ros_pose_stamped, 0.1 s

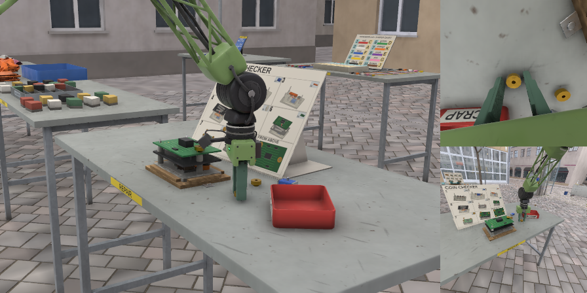R 887 -140 853, 0 0 -100, 41 91 0, 36. Base. Camera 264 -1069 1245, 51 83 -24, 85 -52 0
pose: {position: {x: 0.8870, y: -0.1397, z: 0.8533}, orientation: {x: -0.208, y: -0.978, z: -0.001, w: 0.000}}
gripper: {position: 0.0361}
base: {forward: 0.0000, left: 0.0000, turn_left: 0.000}

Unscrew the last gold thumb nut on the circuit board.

pose: {position: {x: 0.8870, y: -0.1397, z: 0.8558}, orientation: {x: -0.276, y: -0.961, z: -0.001, w: 0.000}}
